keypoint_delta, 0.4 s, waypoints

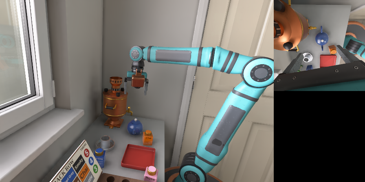R 15 296 908, -1 100 0, 100 1 8, 106. Camera 558, 2 30 95, 100 -8 0

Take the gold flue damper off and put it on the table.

R431402548577500496426498503
